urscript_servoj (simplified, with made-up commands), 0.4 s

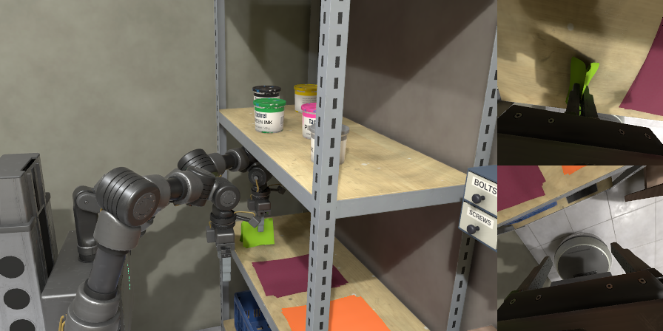R joints 165 3 -132 103 -33 65 -164, 405 -65 731, 0 0 -100, 0 -100 0, 110. L joints 134 -10 129 77 73 48 35, 581 339 629, 0 0 -100, 7 -100 0, 4. Torso joints 181. Camera 289 -1191 1407, 15 93 -33, 99 -16 0
right: servoj([2.8761, 0.0554, -2.3074, 1.8020, -0.5773, 1.1354, -2.8647])
right: rq_move(0)
left: servoj([2.3307, -0.1821, 2.2457, 1.3404, 1.2819, 0.8364, 0.6194])
left: rq_move(245)
set_torso([0.181])

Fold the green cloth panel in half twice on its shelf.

left: servoj([2.3881, -0.2017, 2.2515, 1.4483, 1.2606, 0.8793, 0.8214])
left: rq_move(242)
